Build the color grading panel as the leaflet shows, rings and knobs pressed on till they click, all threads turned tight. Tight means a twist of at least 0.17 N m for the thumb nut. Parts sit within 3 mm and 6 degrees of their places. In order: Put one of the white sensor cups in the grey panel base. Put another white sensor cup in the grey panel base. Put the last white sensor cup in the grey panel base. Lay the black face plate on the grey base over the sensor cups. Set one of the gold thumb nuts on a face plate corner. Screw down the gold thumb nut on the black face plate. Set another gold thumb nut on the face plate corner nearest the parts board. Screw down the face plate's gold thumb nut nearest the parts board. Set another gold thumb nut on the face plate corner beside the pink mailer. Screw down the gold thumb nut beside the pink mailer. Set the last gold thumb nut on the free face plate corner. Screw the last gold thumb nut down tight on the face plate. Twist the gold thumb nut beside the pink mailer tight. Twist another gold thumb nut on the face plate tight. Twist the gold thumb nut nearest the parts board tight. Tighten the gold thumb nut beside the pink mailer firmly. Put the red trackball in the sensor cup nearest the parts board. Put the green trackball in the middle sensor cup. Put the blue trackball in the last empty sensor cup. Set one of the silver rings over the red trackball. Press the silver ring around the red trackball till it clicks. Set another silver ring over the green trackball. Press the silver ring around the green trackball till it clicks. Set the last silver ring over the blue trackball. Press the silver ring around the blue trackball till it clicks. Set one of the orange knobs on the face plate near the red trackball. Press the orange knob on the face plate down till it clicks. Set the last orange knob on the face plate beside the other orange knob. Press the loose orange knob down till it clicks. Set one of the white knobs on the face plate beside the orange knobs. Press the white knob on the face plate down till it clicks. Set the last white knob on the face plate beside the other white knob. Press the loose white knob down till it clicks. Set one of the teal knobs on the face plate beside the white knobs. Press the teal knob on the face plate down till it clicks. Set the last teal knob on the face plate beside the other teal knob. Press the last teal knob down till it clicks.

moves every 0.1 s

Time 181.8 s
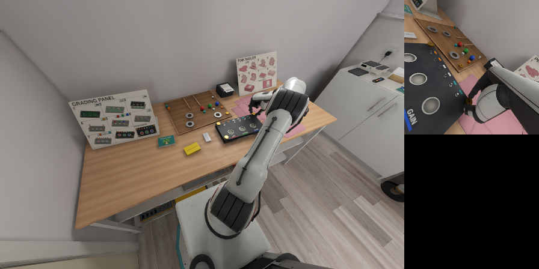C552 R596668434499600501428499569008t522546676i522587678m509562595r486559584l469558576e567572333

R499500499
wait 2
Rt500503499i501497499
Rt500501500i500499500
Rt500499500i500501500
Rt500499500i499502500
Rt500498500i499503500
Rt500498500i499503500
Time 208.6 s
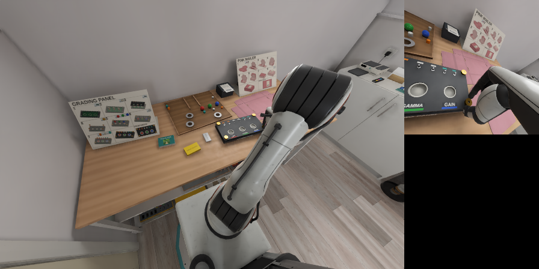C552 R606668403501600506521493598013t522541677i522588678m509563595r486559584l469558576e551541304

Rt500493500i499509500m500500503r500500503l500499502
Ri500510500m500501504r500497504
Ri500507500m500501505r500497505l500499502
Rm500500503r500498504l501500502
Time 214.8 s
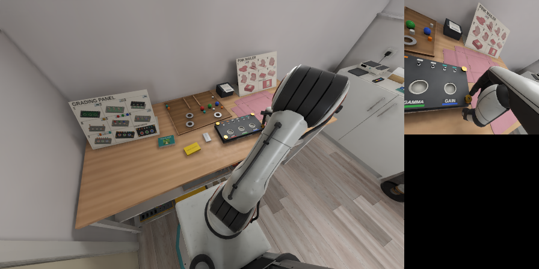C552 R606668402500600500520500598024t522535677i522598678m509562605r486557594l470556584e552542305

R499493499
R499488500
R497490503
R495498507
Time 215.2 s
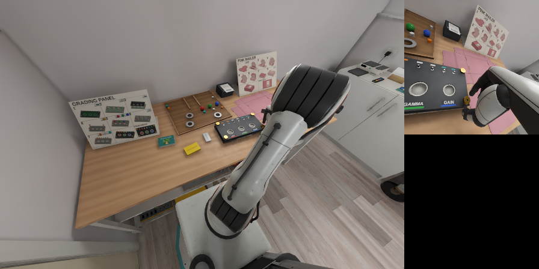C552 R606665403500600500520500598024t522535677i522598678m509562605r486557594l470556584e551541305

R496505505
R499509501
R500507499
hold
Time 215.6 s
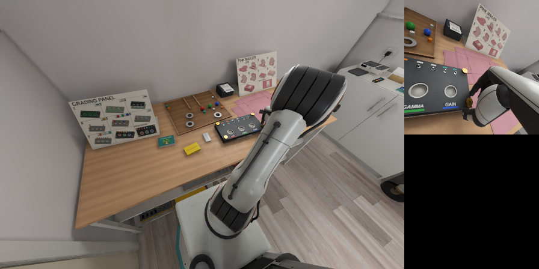C552 R605668404500600500520500598024t522535677i522598678m509562605r486557594l470556584e552543306

hold
R487499493
R480499486
R502499485
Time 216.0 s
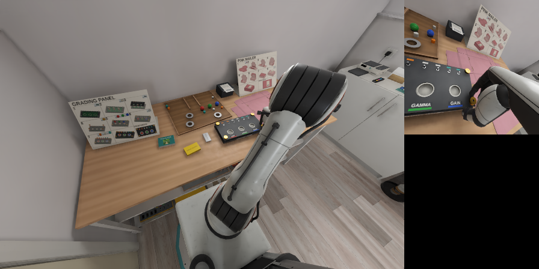C552 R601668402500600500520500598024t522535677i522598678m509562605r486557594l470556584e549541304

R529499492
R533500511
R515500528
R484500528
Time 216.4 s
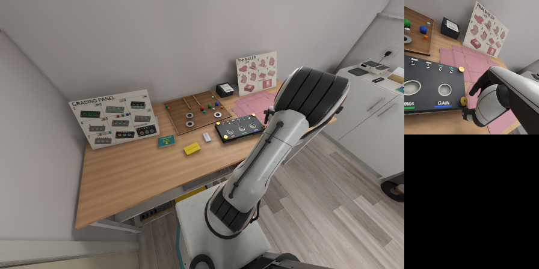C552 R610668406499600500520500598024t522535677i522598678m509562605r486557594l470556584e554545308

R463499514
R464498490t505505500
R484498470t502503499
R513499471
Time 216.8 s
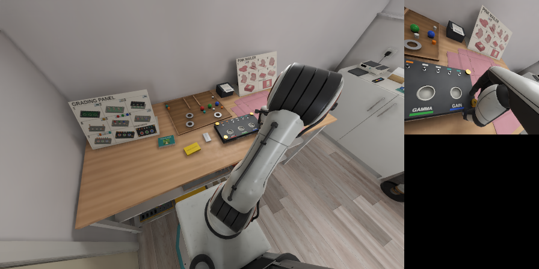C552 R599668403500600500520500598023t522535677i522598678m509562605r486557594l470556584e549541304

R535499486
R534500510
R515501529
R484500528
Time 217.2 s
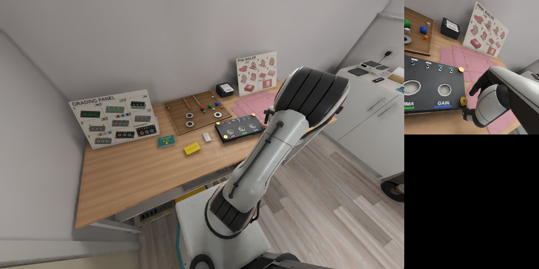C552 R610668406499600500520500598023t522535676i522598678m509562605r486557594l470556584e554545308

R463499514
R464498490t504504500
R484498470
R513499471500500500500
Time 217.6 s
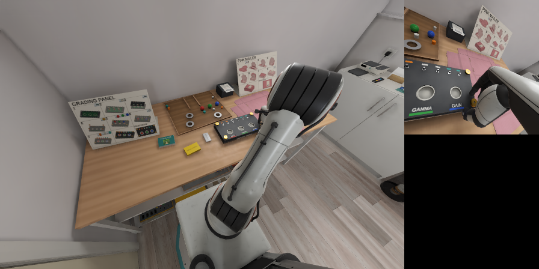C552 R599668403500600500520500598023t521536676i522598678m509562605r486557594l470556584e549541304

R535500486
R534501509
R515500528t500499500
R484499528
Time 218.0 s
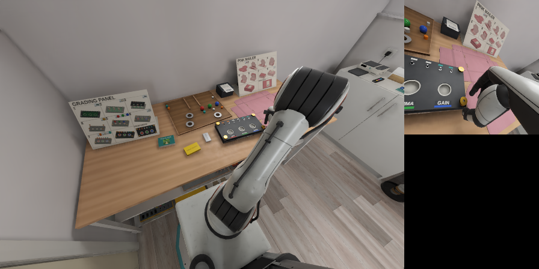C552 R610669406499600500520500598023t521536676i522598678m509562605r486557594l470556584e554545308

R463499513
R463498490t505505500
R483498471t503504500
R510499471t500501500i502489498
